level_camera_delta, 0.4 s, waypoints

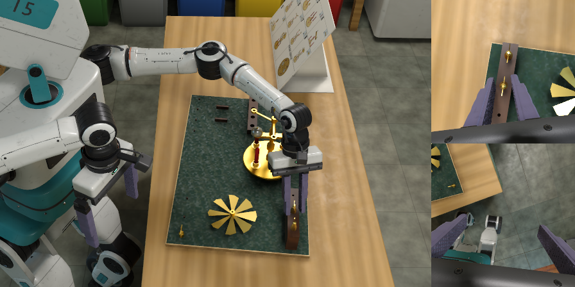R -187 940 696, 0 100 0, -47 0 -88, 128. L 233 1187 911, 7 94 -33, -98 0 -21, 29. Base. Camera 2137, 2 72 69, 100 -2 0

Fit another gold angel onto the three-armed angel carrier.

L500500500500500500479 B500500500
